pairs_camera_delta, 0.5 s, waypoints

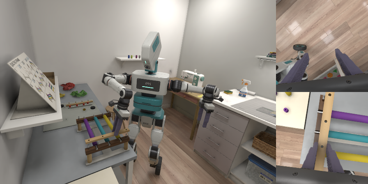R -143 252 873, -29 93 22, -50 -34 79, 25. L 469 222 1025, -7 93 35, 0 35 -94, 80. Base. Camera 709, 7 -93 -35

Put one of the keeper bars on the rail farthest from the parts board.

R: position x=+2 y=+17 z=-12 rotation rx=-0.5 ry=-0.3 rz=+0.2 grip=-10 | base forward=+0 left=+0 turn_left=+0.0
